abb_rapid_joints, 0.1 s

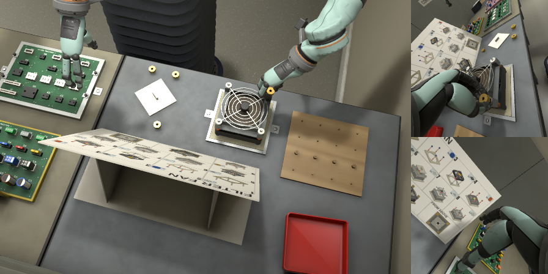R joints 121 25 -119 104 -126 59 -81, 461 15 245, 0 0 -100, 100 0 0, 81, tips 13 -10 103, 18 89 104, 3 90 105. L joints -4 84 -23 106 117 -43 -38, 338 406 100, -2 1 -100, -66 75 2, 13, tips 12 -26 104, 20 -52 105, 4 -51 105. Torso joints 376. Base. Camera 843 374 933, -38 -10 -92, -25 97 0
T_ROB_R: MoveAbsJ [121.4,25.2,-118.9,104.2,-126.0,58.9,-80.6], vmax, fine, tool0;
T_ROB_R: g_MoveTo 80.6;
T_ROB_R: Set_thumb [12.6,-10.3,103.3];
T_ROB_R: Set_index [17.8,89.0,104.3];
T_ROB_R: Set_middle [3.4,89.6,105.3];
T_ROB_L: MoveAbsJ [-3.5,84.5,-23.0,105.6,117.2,-43.1,-38.1], vmax, fine, tool0;
T_ROB_L: g_MoveTo 12.6;
T_ROB_L: Set_thumb [12.5,-26.1,104.0];
T_ROB_L: Set_index [19.8,-51.7,105.0];
T_ROB_L: Set_middle [4.5,-50.9,105.1];
Set_torso [375.7];
Set_base [0.0,0.0,0.0];

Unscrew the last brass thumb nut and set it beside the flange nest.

T_ROB_R: MoveAbsJ [121.3,25.0,-118.9,104.0,-126.0,59.0,-80.7], vmax, fine, tool0;
T_ROB_L: MoveAbsJ [-6.7,89.1,-25.9,113.6,84.5,-27.3,2.4], vmax, fine, tool0;
T_ROB_L: g_MoveTo 0.0;
T_ROB_L: Set_thumb [14.7,-38.3,100.1];
T_ROB_L: Set_index [18.6,-45.2,102.9];
T_ROB_L: Set_middle [4.5,-45.1,102.8];
Set_base [0.0,0.1,0.0];
